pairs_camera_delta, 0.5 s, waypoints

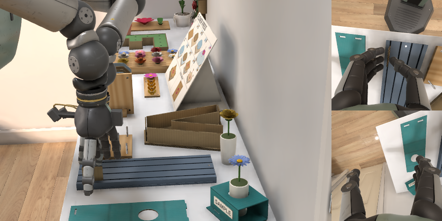R -139 119 1137, 3 92 39, 15 -39 91, 126, tips 0 -75 145, 23 74 147, 0 74 147, -23 74 147. L -200 125 1474, -15 96 25, -8 -26 96, 13, tips 0 16 145, 23 -14 146, 0 -15 147, -23 -14 147. Camera 771, -3 -92 -39

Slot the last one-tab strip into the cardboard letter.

R: position x=+0 y=+0 z=+0 rotation rx=+0.0 ry=+0.1 rz=+0.0 | L: position x=+3 y=+25 z=+11 rotation rx=-0.4 ry=-0.1 rz=+0.2 grip=+1 thumb thumb_x=+0 thumb_y=+0 thumb_z=+0 index index_x=+0 index_y=+0 index_z=+0 middle middle_x=+0 middle_y=+0 middle_z=+0 ring ring_x=+0 ring_y=+0 ring_z=+0
